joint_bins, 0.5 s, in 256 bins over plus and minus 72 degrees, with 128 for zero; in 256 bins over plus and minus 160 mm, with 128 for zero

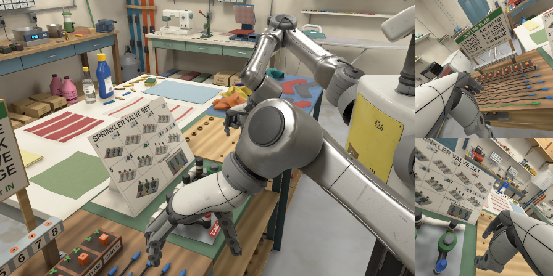R joints 96 92 -99 143 -121 89 -57, 417 -362 1020, 5 0 -100, 66 -75 4, 27, tips 14 21 134, 16 81 136, 7 47 80, -11 44 71. L joints 56 86 -32 133 75 -83 61, 560 334 1179, 0 0 -100, -100 0 0, 104, tips 9 10 133, 25 -112 135, 7 -113 135, -11 -113 131. Torso joints 736. Base. Camera 560 716 1567, -4 -89 -46, -100 4 1

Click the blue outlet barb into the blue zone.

129 144 129 127 129 122 112 75 128 128 128 128 128 128 128 128 128 128 128 129 128 128 128 128 128 128 128 255 128 128 128 128 128 128 128 128 128 128 128 128 128 128 128 128
